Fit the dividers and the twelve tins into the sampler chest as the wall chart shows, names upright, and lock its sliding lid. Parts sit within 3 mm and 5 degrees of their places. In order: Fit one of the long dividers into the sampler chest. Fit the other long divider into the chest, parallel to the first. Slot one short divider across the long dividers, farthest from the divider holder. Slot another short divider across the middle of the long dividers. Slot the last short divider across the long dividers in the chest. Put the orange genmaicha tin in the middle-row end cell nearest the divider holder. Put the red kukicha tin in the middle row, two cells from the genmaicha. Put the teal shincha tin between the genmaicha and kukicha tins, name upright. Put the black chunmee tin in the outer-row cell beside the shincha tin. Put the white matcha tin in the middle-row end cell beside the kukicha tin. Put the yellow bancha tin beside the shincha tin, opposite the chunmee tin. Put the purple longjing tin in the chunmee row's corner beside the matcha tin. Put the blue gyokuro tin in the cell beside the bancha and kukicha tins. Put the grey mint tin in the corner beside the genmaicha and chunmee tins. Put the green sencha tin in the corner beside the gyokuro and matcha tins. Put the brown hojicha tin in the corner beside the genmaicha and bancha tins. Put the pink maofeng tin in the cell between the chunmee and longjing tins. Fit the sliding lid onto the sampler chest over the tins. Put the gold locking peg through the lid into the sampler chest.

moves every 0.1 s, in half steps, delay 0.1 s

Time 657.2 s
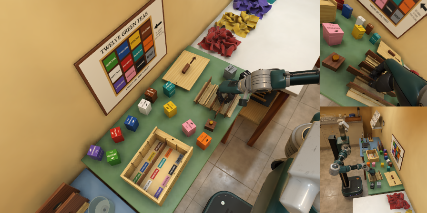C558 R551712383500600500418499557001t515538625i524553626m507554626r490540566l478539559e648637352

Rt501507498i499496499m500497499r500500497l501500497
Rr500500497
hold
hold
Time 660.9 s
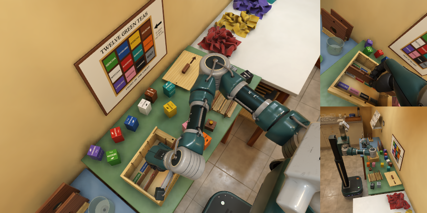C558 R479690304499600500419499558000t514539625i524554626m506555626r490541561l479540555e529641367

hold
hold
hold
R503500497
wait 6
R500500497503500500500
R500502497504502498500
R500502497506502500500e493474493
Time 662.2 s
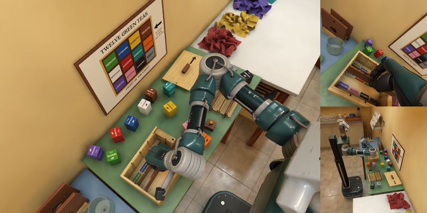C558 R480690304500600501419499558000t514539625i524554626m506555626r490541561l479540555e529641367

R500504497506502500500e493464493
R500506497
R500510497
R500512497
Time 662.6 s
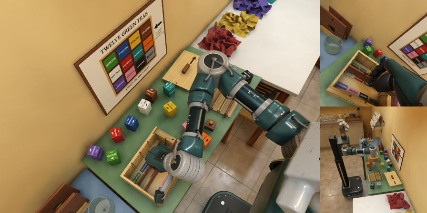C558 R479691304500600504420498559000t514539625i524554626m506555626r490541561l479540555e527636365

R501512496
R501510496
R501508496
R500504497
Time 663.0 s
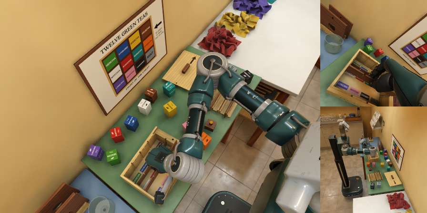C558 R479693304500600504420498559000t514539625i524554626m506555626r490541561l479540555e527638365

R500502497
hold
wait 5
R500500497t501507497i500497499
R500504497
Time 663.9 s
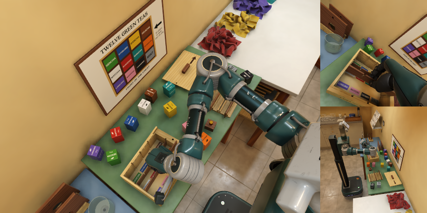C558 R479694304500600504420498559000t514539625i524554626m506555626r490541561l479540555e527638365

R500508497
R500512497
R501510499
R503506497
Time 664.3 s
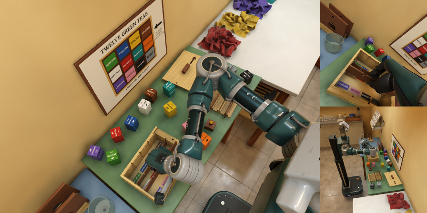C558 R479695304500600504419498559000t514539624i524553626m506555626r490541561l479540555e527639365

hold
R500500497503500500500
hold
hold
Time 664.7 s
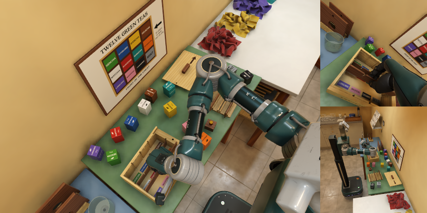C558 R479696304500600504420498559000t514539624i524553626m506555626r490541561l479540555e527640365

hold
R500496497
R500492497t502506498
R500486497
R503482497
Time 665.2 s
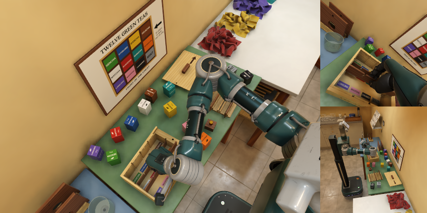C558 R479696304500600505420497559000t514539624i524554626m506555626r490541561l479540555e526639365

R503484497
R501490499
R500494497
hold
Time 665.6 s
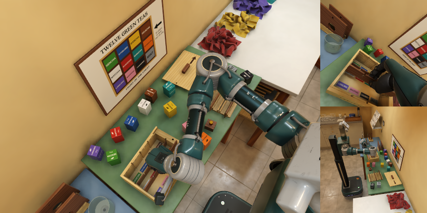C558 R479693304500600505419497559000t515539624i524554626m506555626r490541561l479540555e527638365

hold
hold
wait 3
R500504497501500501500
R501506496504500504500
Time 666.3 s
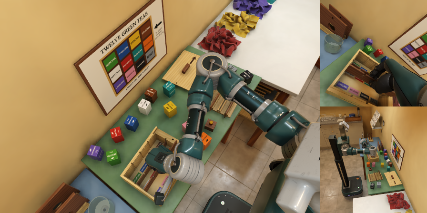C558 R479693304500600505420497559000t515539624i524554626m506555626r490541561l479540555e527638365

R503508497506500505500e492490491
R503506497507500507500e491480489
R501504496
hold
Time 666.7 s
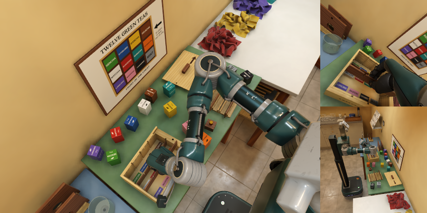C558 R479694304496600509420492559000t515539624i524554626m506555626r490541561l479540555e525636364

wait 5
R501500499
R501502499
R501504499
R500508497
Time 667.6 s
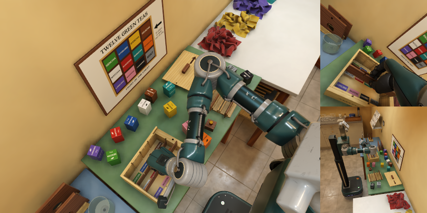C558 R480695304496600509420492559000t515539624i524554626m506555626r490541561l479540555e525636363

R500510497
R500510497
hold
hold
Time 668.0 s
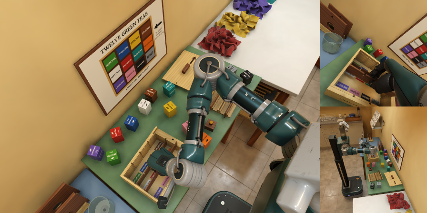C558 R479696304496600509420492559000t515539624i524554626m506555626r490541561l479540555e525637363

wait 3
R500502497
R500506497
R500516497501500499500
R503524497
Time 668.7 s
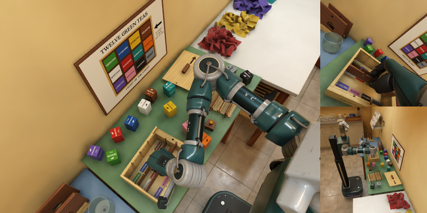C558 R479697304496600509420492559000t515539624i524554626m506555626r490541561l479540555e525637363

R503532497
R501536499
R500538497e499520499
R500538497e497514497
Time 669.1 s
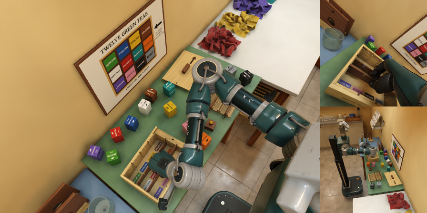C558 R479704304497599509420492559000t515539624i524554626m506555626r490541561l479540555e524641363

R500534497e499516499
R500530497e500520500
R500518497e500516497
R501512496e500508500
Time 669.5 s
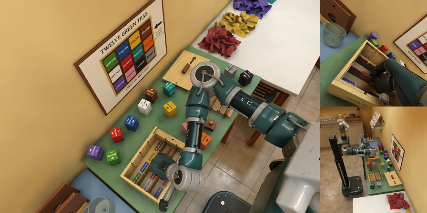C558 R479711304497600509420492559000t515539624i524554626m506555626r490541561l479540555e524644362

hold
hold
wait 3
R501498499t501503499i499498499m500498499
Rt499500500i500499500m500499500
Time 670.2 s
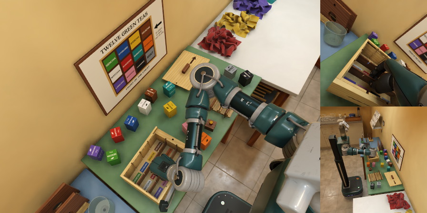C558 R479711304497600509420492559000t515539624i524554626m506555626r490541561l479540555e523646362

Rt500499500i500501500m500501500
R500498497t500499500i500502500m500502500
Rt500498500i500503500m500503500
Rt500497500i500503500m500503500
Rt501496500i500506500m500505500r500500502l500500502
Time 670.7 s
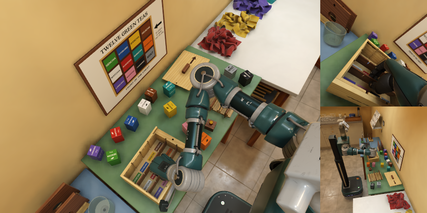C558 R480711304497600509420492559005t514537624i524556626m506557626r490541561l479540555e523645362

Rl500499503
Ri500503500m500502500r500499503
R500494497r500500502l501499502
R501482499m500499499r500500502
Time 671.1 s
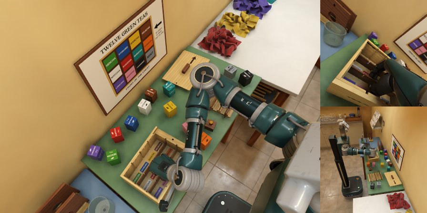C558 R479711304497600509420492559013t515533624i524561626m506561626r490540563l478539558e523645362

R501456499r500500502l500500501
R501424499l500500501
R503410500t500499500i499501500m500501500e510446509
R506420505e515446510
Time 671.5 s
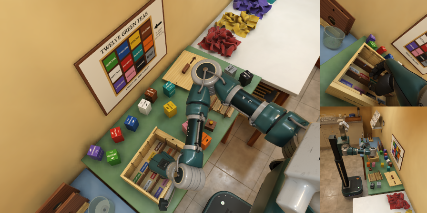C558 R479703304497600509420492559013t515533624i524561626m506560625r490540566l478539559e524641363

R514446523
R527474548
R541494580499500499500
R557500607e642496584
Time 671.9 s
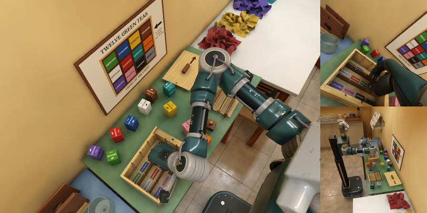C558 R482691309497599510420492559015t515532624i523562626m506561625r490540566l478539560e530633367

R565498625497498500500e680496580
R571498630496498499500e705500562
R570498632e710510538
R570500632497500497500e713518513
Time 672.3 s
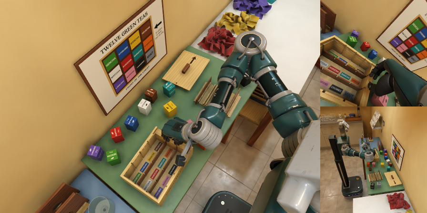C558 R494691333497600507419494558015t515532624i523562626m506561625r490540566l478539560e564633382

R571498633e702520487
R571500633496500499500e691522466
R571498633
R571498633497498500500
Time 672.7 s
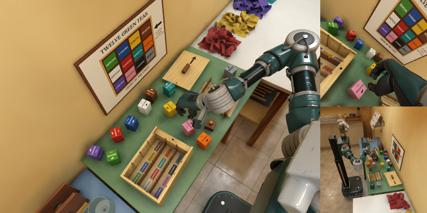C558 R509691359499600504419497558015t515532624i523562626m506561625r490540566l478539560e603636381

R571506633499498499500
R571520630497498497500
R562540617
R551558596
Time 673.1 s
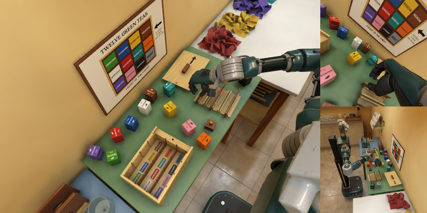C558 R523693386500600501418499557015t515532624i523562626m506561625r490540566l478539560e626641371

R536558567500500500500
R521540537
R509520514
hold
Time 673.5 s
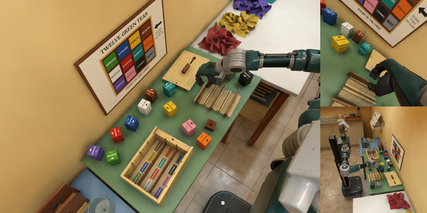C558 R531704402500600500418500557015t515532624i523562626m506561625r490540566l478539560e631642368

hold
hold
R500500497
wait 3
R500504497
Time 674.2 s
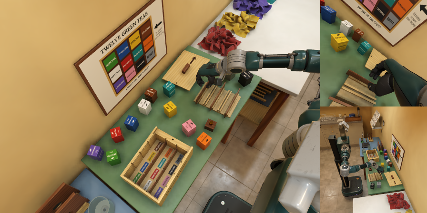C558 R531705402500600500418500557015t515532624i523562626m506561625r490540566l478539560e631642368

R500512497
R500526497
R501534499t500503500i500496500m500497500
R500532497t500505500i500494500m500495500
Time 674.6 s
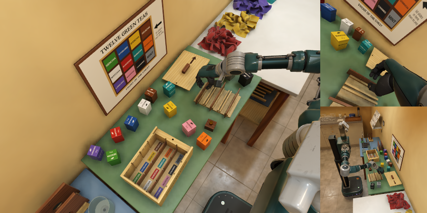C558 R531708402500600500418500557015t515532624i523562626m506561625r490540566l478539560e630642369

R500520497500498500500t500505500i500494500m500495500
R500508497t500505500i500494500m500495500
Rt500505500i500494500m500495500
Rt500505500i500495499m500495500
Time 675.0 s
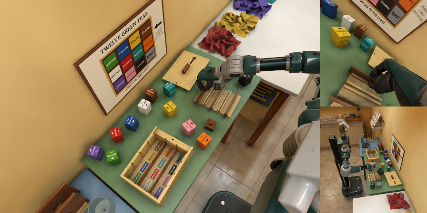C558 R531712402500600500417500556002t515538625i524555626m506555626r490540566l478539560e629642369

Rt500504498i500497498m500499499
Rt500505497r500501498l501500498
Rt500505498r500500497
Rm500499499r500500497l501500497
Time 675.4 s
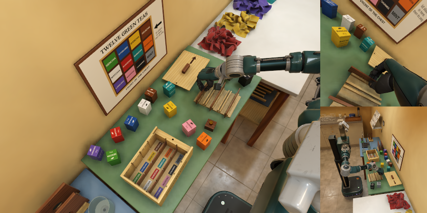C558 R531712402500600500417500556001t515538624i524554625m506555625r490540565l479539559e629642369

Rm500498499r500500497
hold
Rr500501498l500501499
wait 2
R500488497
